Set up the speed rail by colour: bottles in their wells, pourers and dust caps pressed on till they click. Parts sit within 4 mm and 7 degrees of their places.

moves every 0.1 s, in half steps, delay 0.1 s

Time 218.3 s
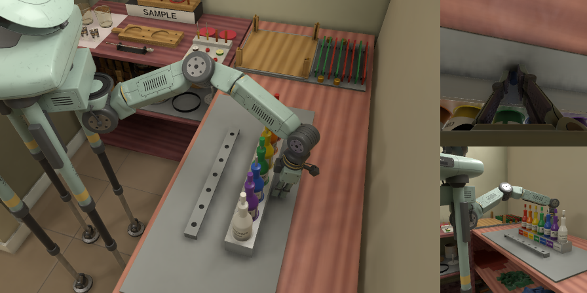C548 R537736412483599503484500401014e479655466

R500452500e498498512
R502426500e498498514
R500410500e500498512
R496398496
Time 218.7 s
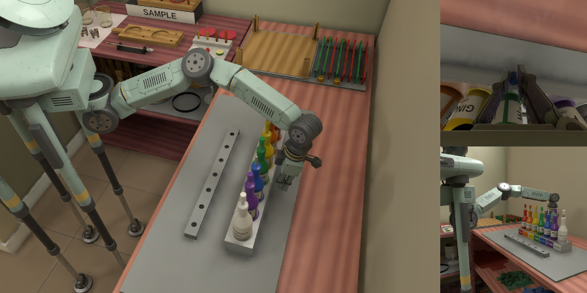C548 R537722412483599503484500401014e478654469

R494392492
R490392484
R485392480
R477392479
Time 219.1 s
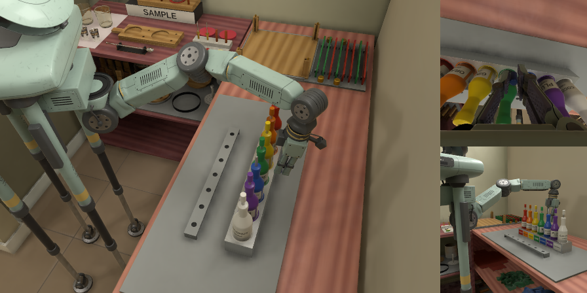C548 R535698409483599503484500401014e475646464

R469398477
R463408477e485474480
R457420479e488482490
R451442483e492486506
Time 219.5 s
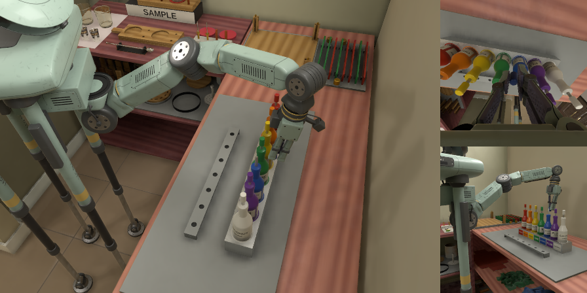C548 R528678405484599503484500401014e471640460

R446458486e495490520
R452480489e497494526
R464498495e499498524
R480502497
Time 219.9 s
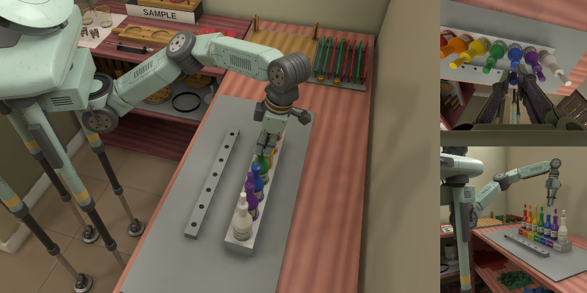C548 R517672402484599503484500401014e470638465

R492502498
hold
hold
R502506500
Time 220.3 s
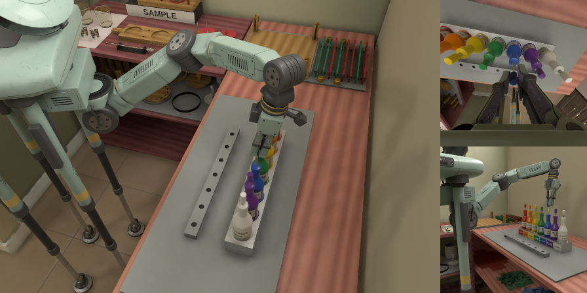C548 R516673402483599503484500401014e470638466

R504514498
R504526498
R502534500
R500538500e513524518
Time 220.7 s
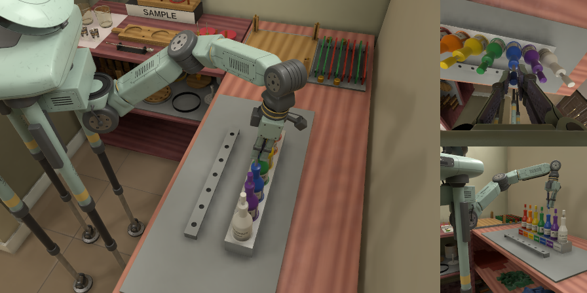C548 R517679402483599503484500401014e471640467

R500540500e519532517
R500538500e514528514
R500538500
R502534500
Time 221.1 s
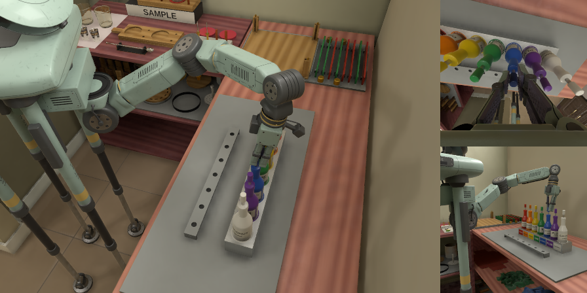C548 R516684402483599503483500401014e474645470

R504522500
R504502500
R504486500
R502472500
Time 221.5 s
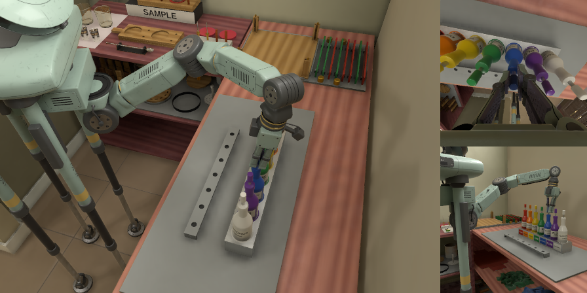C548 R517684402483598503484500401013e474645470

R500464500
R500476500
hold
R500498500
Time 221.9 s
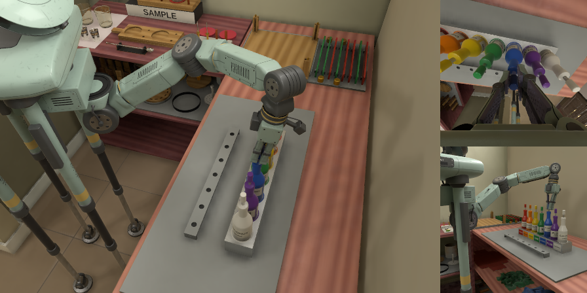C548 R517679402483598503484500401013e473644468

hold
R500500500
R500510500
R500522500
R500522500
